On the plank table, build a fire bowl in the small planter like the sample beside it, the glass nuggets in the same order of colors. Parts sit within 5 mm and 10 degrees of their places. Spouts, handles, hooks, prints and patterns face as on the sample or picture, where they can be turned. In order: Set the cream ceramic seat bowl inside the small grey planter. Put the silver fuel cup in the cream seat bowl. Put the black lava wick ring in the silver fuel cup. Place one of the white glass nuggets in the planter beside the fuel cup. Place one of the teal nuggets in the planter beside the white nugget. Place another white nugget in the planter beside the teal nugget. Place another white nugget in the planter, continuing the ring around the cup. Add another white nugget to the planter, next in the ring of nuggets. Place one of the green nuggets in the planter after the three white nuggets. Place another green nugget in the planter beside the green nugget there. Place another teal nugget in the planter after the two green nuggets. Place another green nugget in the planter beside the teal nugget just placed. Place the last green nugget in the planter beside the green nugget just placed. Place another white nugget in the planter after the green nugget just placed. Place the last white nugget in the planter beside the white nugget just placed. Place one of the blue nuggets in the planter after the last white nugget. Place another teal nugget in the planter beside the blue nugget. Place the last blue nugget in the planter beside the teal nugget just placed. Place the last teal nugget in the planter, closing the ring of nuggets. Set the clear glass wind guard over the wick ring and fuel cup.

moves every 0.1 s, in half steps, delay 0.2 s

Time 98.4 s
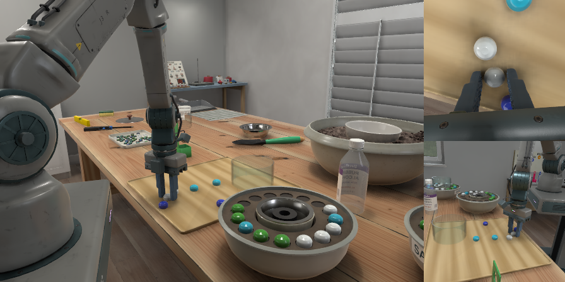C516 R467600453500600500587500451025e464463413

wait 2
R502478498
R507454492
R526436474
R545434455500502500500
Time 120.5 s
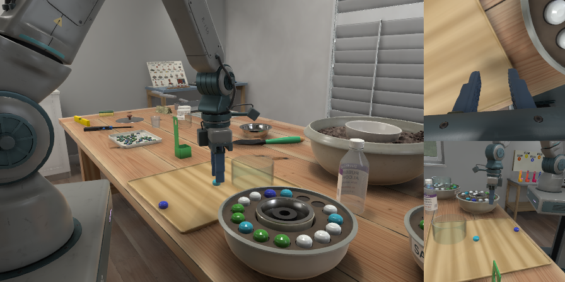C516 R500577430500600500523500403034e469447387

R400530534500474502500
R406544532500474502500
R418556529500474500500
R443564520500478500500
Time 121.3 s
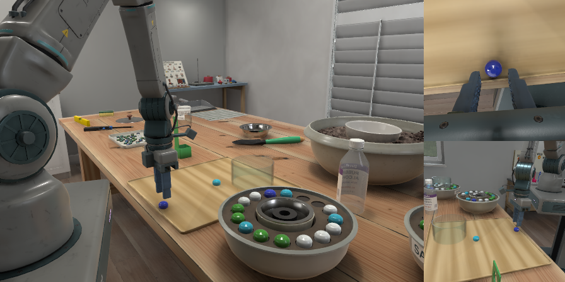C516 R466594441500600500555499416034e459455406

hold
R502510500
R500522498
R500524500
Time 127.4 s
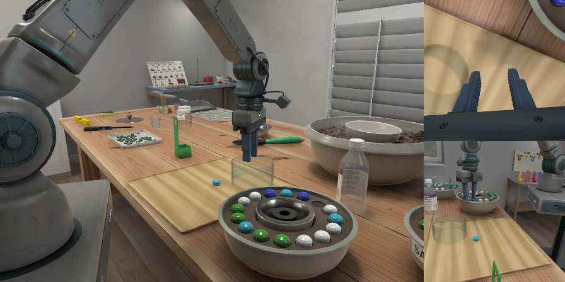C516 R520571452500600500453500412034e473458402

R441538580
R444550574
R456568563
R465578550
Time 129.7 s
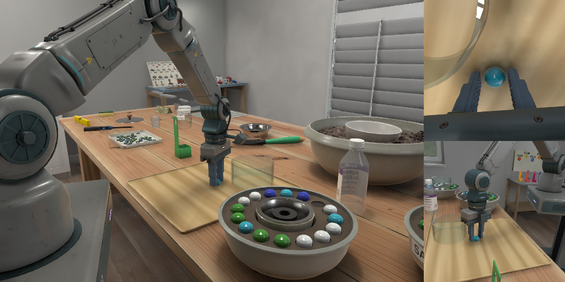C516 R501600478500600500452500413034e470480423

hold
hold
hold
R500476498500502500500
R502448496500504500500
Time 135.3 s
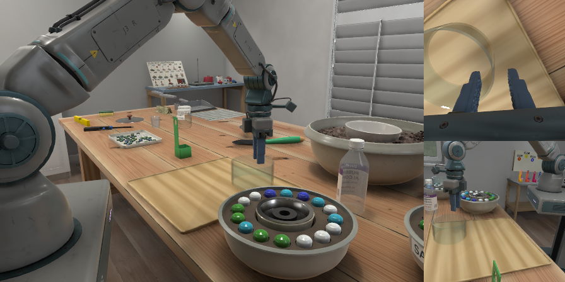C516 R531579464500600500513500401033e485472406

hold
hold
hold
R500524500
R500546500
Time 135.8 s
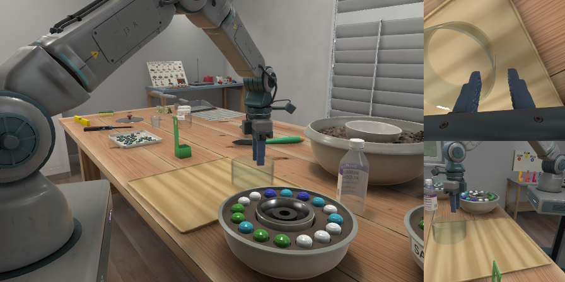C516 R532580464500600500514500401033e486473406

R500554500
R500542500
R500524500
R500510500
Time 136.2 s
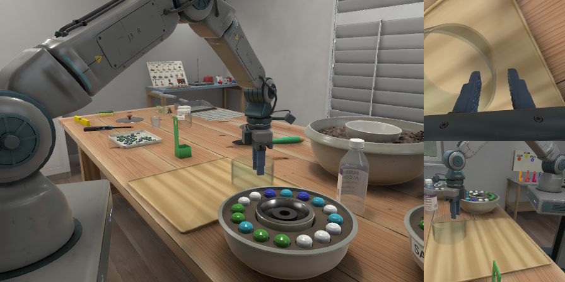C516 R532589464500600500514500401033e488478409

hold
hold
R500498500500500500467
hold
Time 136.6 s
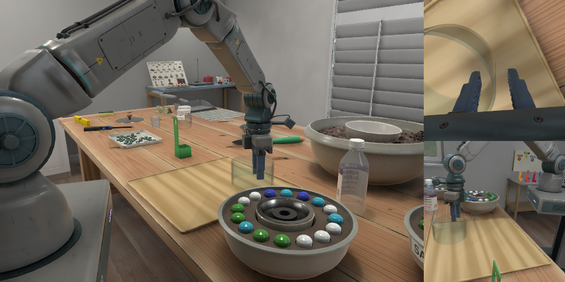C516 R532590465500600500514500401033e488479409

hold
R500500500
hold
hold
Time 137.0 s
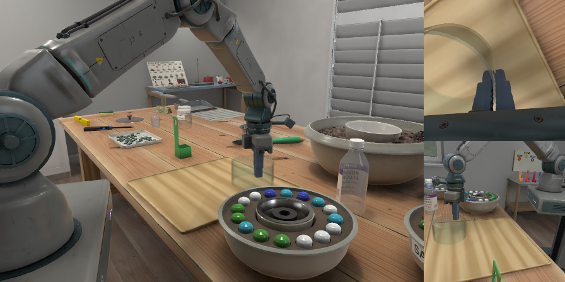C516 R532590465500600500514500401003e488479409

R500476498
R502450492
R502424470
R503418446
R505424422
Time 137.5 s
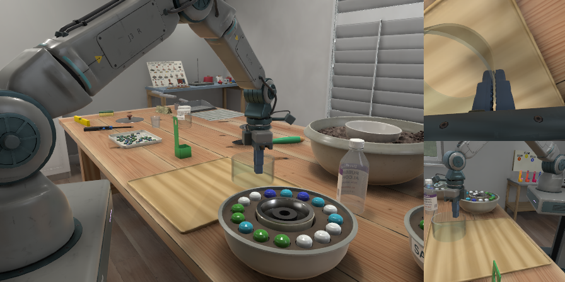C516 R532585464500600500514500401003e487476408

R506440407
R508456397
R508464395
R505470391
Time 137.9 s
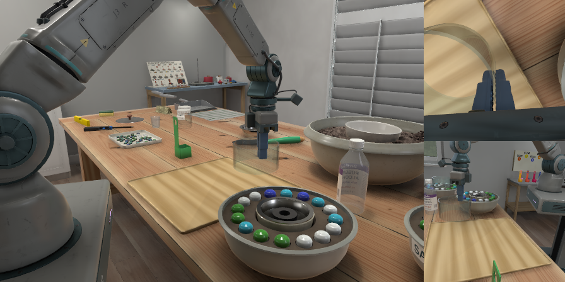C516 R533569447500600500514500401003e483459392

R507474391
R507478389
R507480389
R507480389
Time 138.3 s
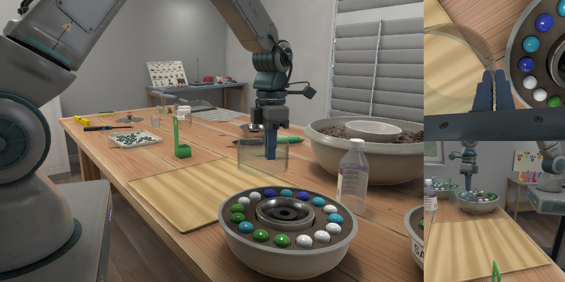C516 R534564425500600500514500401003e480450379

R507478389
R507480391
R507482391
R507494391
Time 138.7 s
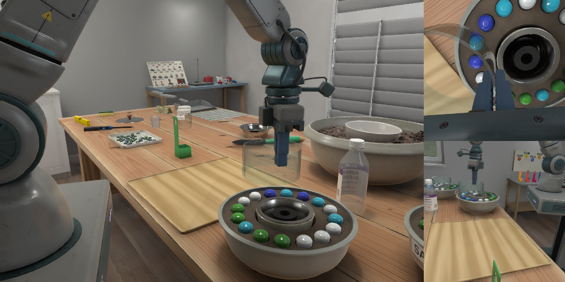C516 R535559402500600500514500401003e476444368

R506510395
R503530426
R504542460
R501532486
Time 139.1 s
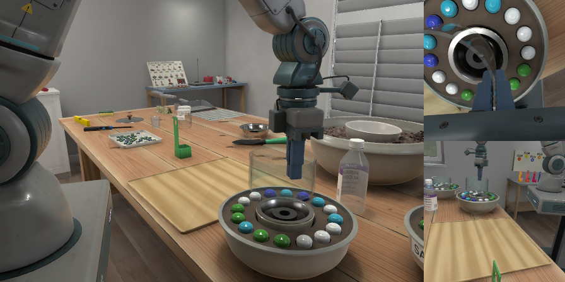C516 R537560380500600500514500401003e475442360

hold
R500500500
hold
R500502500
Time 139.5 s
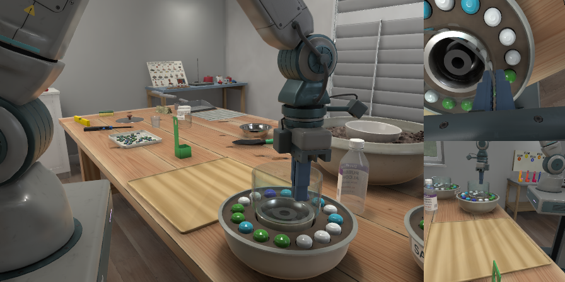C516 R537565377500600500514500401003e478443360

R498514500
R500528500
R500530500
R500520500
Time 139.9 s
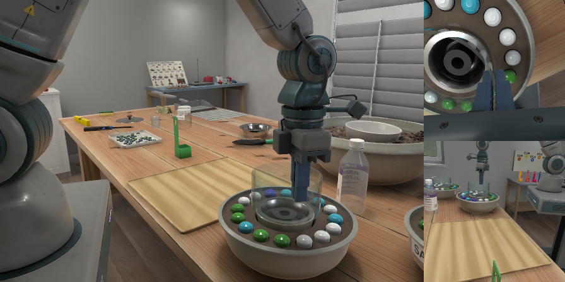C516 R537567377500600500514500401003e480445360

R498510500
hold
hold
R500502500500502500523
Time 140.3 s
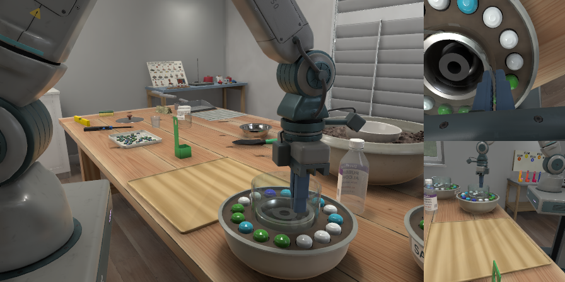C516 R537571377500600500514500401003e481446361

hold
R502502500500500500500
hold
R500500500
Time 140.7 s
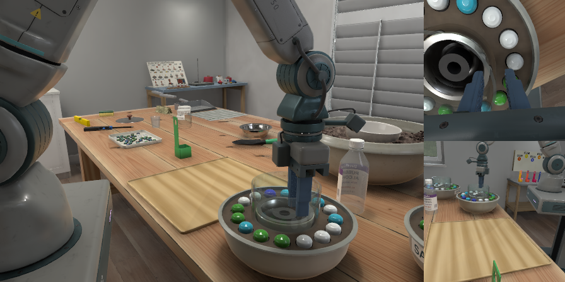C516 R537571377500600500513500401026e481446361

hold
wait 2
R500474500500500500540
R496446498500500500540
R488416497500500500540
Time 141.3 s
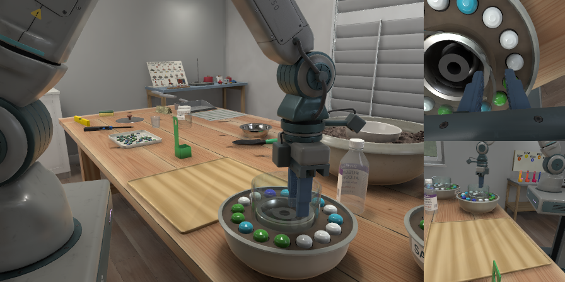C516 R537571377500600500513500401029e481446361

R478402493500500500540
R459400488500500500540
R441412484500500500511
R423432479
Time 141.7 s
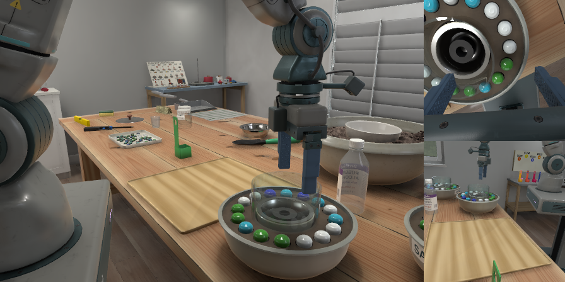C516 R532551376500600500513500401108e465437357

R410452477
R414474477
R431490482
R461500490
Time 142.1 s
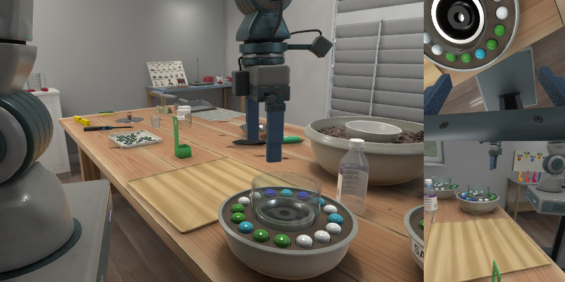C516 R517540372501600500513500401110e449432353

hold
hold
R502500500
hold
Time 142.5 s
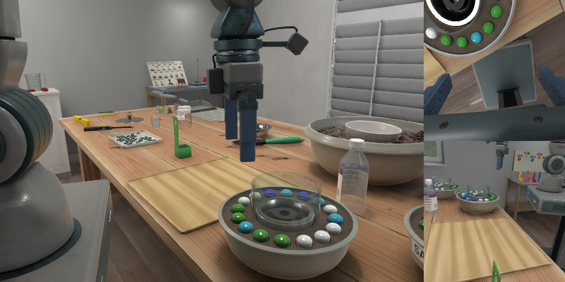C516 R510540370500600500513500401110e440431351

hold
hold
hold
hold
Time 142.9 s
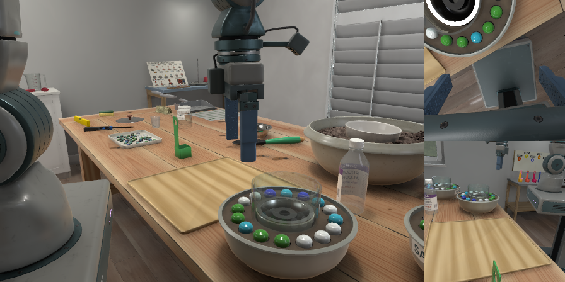C516 R510540370500600500513500401110e440431351

hold
hold
hold
hold
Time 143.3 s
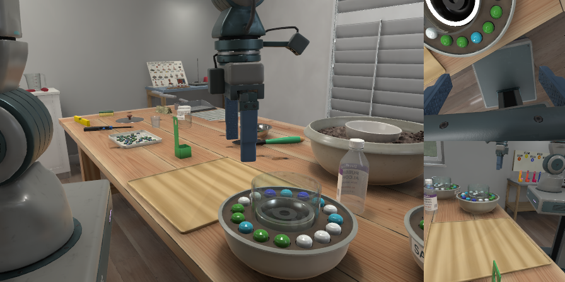C516 R510540370500600500513500401110e440431351

done
